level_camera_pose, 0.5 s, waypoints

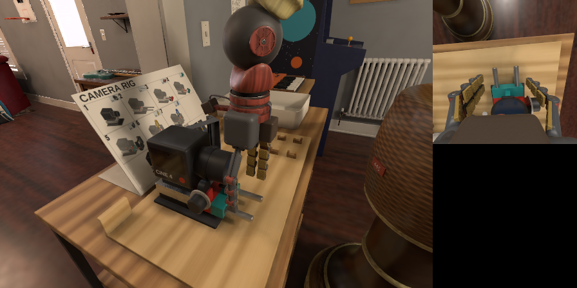R 44 299 330, -2 100 1, -52 0 -85, 102. Camera 394, -3 50 87, 100 6 0
R511575332498600501448500415102

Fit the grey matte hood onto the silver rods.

R526555347499600501405500470061
